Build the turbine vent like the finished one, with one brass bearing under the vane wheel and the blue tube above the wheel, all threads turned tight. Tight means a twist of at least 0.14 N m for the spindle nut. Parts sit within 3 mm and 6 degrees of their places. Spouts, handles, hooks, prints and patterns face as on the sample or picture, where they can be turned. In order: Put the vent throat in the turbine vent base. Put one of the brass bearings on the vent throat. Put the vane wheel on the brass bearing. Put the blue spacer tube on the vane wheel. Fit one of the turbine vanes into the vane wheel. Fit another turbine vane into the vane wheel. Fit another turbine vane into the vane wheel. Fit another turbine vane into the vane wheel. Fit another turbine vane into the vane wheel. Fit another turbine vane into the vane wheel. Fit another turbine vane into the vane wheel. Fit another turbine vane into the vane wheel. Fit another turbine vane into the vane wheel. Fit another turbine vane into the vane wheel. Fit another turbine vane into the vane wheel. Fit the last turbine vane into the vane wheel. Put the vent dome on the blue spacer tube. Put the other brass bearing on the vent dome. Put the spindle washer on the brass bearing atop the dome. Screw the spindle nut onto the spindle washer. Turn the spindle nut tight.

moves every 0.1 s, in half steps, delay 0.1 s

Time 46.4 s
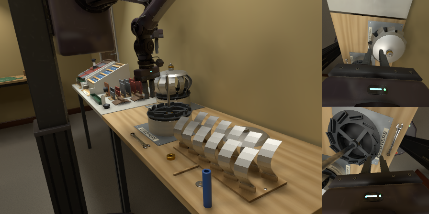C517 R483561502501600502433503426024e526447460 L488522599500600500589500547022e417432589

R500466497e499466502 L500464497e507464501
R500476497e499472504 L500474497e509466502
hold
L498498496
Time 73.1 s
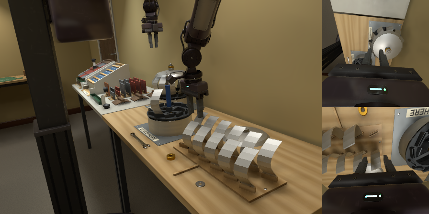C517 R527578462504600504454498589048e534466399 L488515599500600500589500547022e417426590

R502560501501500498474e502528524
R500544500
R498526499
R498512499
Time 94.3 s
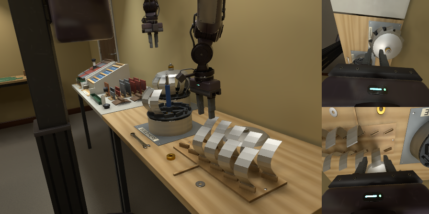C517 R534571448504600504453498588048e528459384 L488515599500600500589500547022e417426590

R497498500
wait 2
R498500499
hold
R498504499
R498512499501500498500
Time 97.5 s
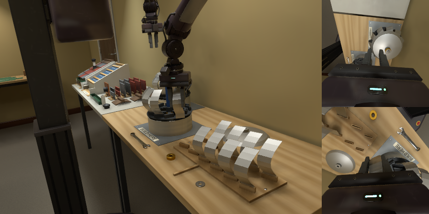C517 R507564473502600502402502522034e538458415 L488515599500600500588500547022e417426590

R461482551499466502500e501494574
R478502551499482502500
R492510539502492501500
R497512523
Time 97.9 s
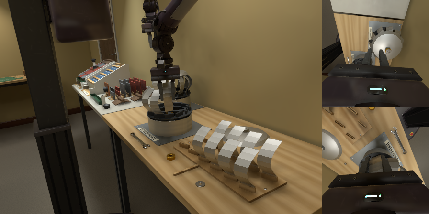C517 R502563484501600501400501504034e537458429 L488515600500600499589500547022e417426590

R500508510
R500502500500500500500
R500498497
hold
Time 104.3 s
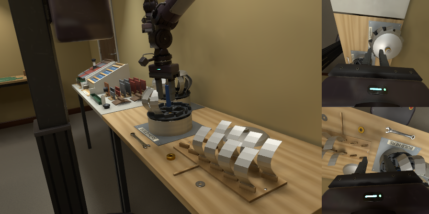C517 R503559460503600502430500571048e534458397 L488515599500600499589501547022e417426590

R554530398503524500500e427512355
R554530398503524500500
R552526401501522498500
R545524413501520498500
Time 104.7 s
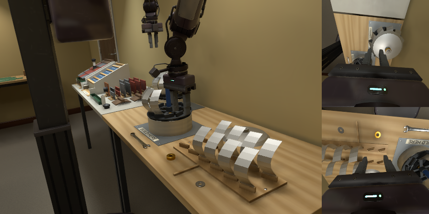C517 R515566438503600504444499583048e517458369 L488515599500600500589500547022e417426590

R535520431501516498500
R523514454500510500500
R513510477500506500500
R505506491
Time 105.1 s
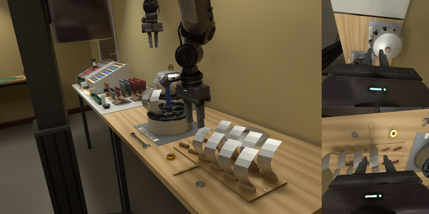C517 R522570425504600504452498588048e508458361 L488515599500600500589500547022e417426590

hold
hold
R497498500
hold
hold
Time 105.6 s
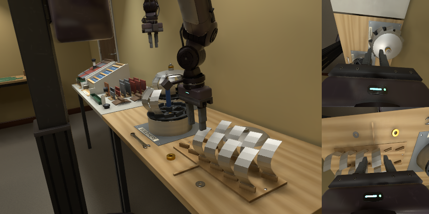C517 R523570424504600504453498588048e508458361 L488515599500600500589500547022e417426590

hold
hold
R497500500
R496500502
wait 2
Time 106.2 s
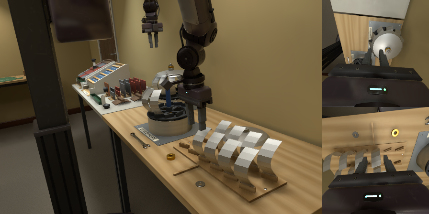C517 R523571425504600504453498588048e508458361 L488515599500600500589500547022e417426590

R500498500
hold
R498504499
R496514499
R497530500
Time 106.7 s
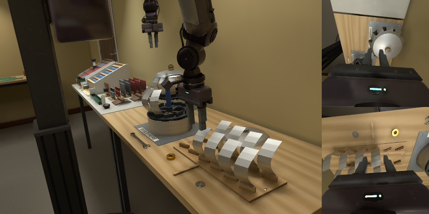C517 R523571425504600504453498588048e509458362 L488515599500600500589500547022e417426590

R499548502
R500560503
R502562501e523532526
R502552501503500500474
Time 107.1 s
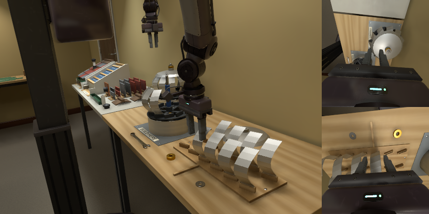C517 R523583426504600504453498588048e515463367 L488515599500600500588500547022e417426590

R497536500
R500518500
R498506499
hold
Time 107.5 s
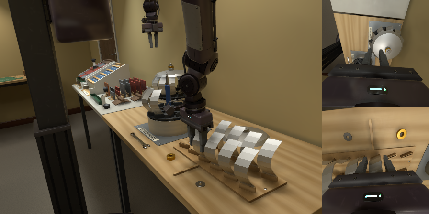C517 R523590426504600505453498588035e516466369 L488515599500600500589500547022e417426590

hold
hold
hold
R497486500
R496472499
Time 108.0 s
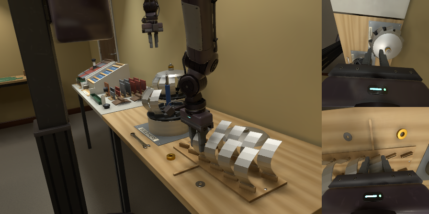C517 R523590426504600505453497588034e516465369 L488515599500600500589500547022e417426590

R496464499
R494462505500496500500
R487468523497486500500
R481474544497474500500
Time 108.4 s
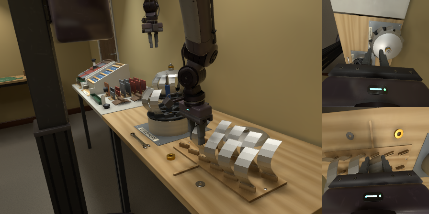C517 R522582427504600505451498587034e514463367 L488515599500600500589500547022e417426590

R472470569498462499500
R464462586497452498500e556508568
R458456597494444498500
R456454603496440499500
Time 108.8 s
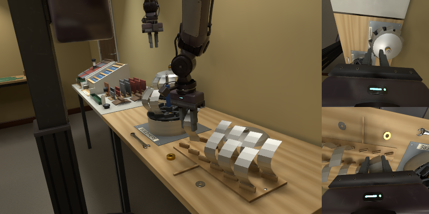C517 R516575443504600504426500567034e525465380 L489515599500600500589500547022e417426590

R453456603496440499500
R453456600496442499500e550502632
R457456595496444499500e538490633
R462462592497448500500
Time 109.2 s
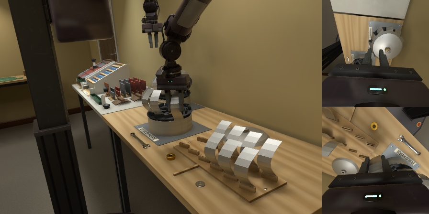C517 R506565466503600502404503528034e536465408 L488515599500600500589500547022e417426590

R473482580499464502500
R484502566499480502500
R493512545
R499514527
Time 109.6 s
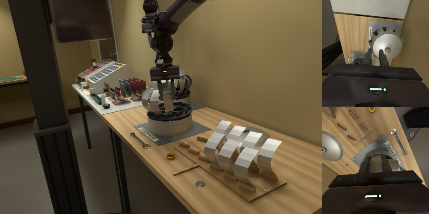C517 R501562483502600500400502504034e536467426 L488515600500600499588500547022e417426590

R501508511503500500500
hold
hold
hold
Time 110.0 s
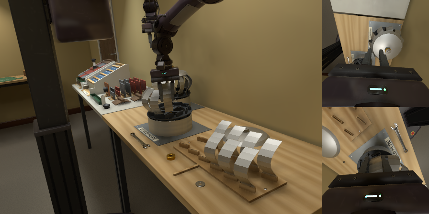C517 R502564485502600501400502504034e536468427 L488515599500600500589500547022e417426590

hold
hold
hold
hold
R499500494
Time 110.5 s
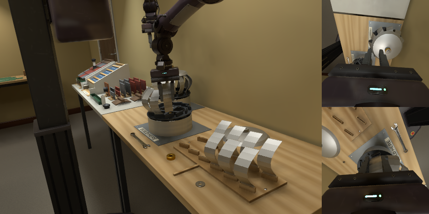C517 R501564485502600501400502504034e536468427 L488515599500600499588500547022e417426590

hold
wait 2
R498498499
hold
hold
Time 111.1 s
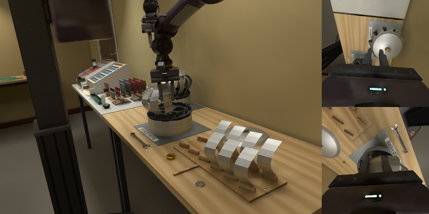C517 R501564485502600501400502504034e536468427 L488515599500600499589500547022e417426590

hold
R500500497
R498504496498498499500
R496508495
R498508496
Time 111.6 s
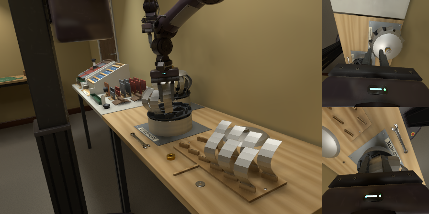C517 R501565485503600500400503503034e536468427 L488515599500600499589500547022e417426590

R500508497
R500508497
R500508497
R500508497
